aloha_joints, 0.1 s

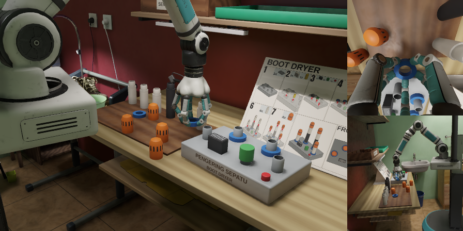R joints -15 37 109 0 34 55, 546 129 849, 0 0 -100, 77 -64 0, 46, tips 0 -31 147, 29 -9 146, 18 26 147, -17 25 147, -29 -10 146. Torso joints 693. Base. Camera 0 -692 1254, 47 80 -37, 87 -50 1
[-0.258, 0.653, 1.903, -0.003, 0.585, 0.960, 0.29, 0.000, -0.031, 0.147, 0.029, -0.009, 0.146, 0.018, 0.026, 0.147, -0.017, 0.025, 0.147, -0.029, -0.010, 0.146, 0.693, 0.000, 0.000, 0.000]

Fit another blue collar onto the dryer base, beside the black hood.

[-0.190, 0.585, 1.930, -0.004, 0.626, 0.868, 0.20, 0.000, -0.018, 0.142, 0.014, -0.005, 0.140, 0.008, 0.010, 0.140, -0.008, 0.010, 0.140, -0.014, -0.005, 0.140, 0.693, 0.000, 0.000, 0.000]
